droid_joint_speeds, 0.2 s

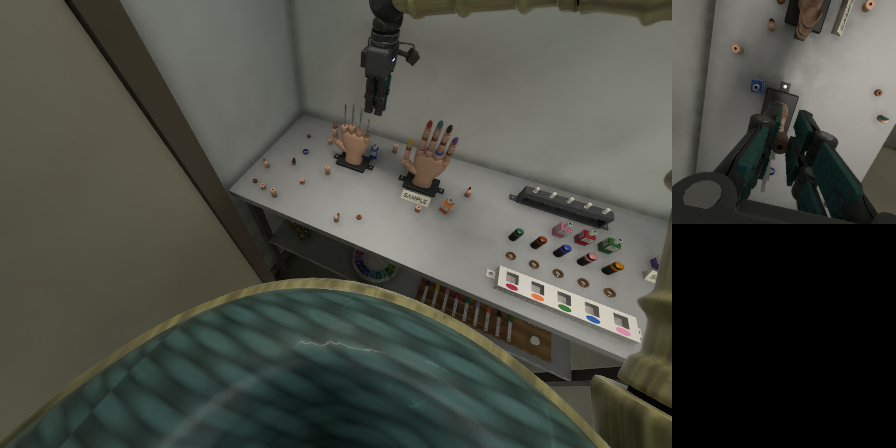R joints 119 3 65 79 -56 -76 -23, 761 196 990, 0 0 -100, -100 5 0, 16. Torso joints 530. Camera 115 29 1367, 51 23 -83, 41 -91 0

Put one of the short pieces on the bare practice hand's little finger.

[-0.03, -0.01, -0.04, 0.03, -0.01, 0.07, 0.02, 1.00, 0.001]
